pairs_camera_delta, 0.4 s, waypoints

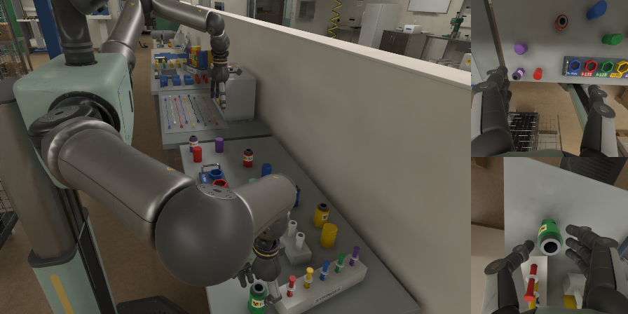R 60 332 716, -5 85 52, -54 -47 70, 52, tips 0 -35 144, 23 35 147, 0 35 147, -23 35 147. L -66 -248 1236, -2 87 49, 22 48 -85, 126, tips 0 76 145, 23 -74 147, 0 -74 147, -23 -74 147. Base. Camera 721, 2 -87 -49

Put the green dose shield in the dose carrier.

R: position x=+0 y=+15 z=+9 rotation rx=+0.1 ry=+0.1 rz=-0.1 grip=-3 thumb thumb_x=+0 thumb_y=+1 thumb_z=+0 index index_x=+0 index_y=-2 index_z=-1 middle middle_x=+0 middle_y=-2 middle_z=-1 ring ring_x=+0 ring_y=-2 ring_z=-1 | L: position x=+0 y=+0 z=+0
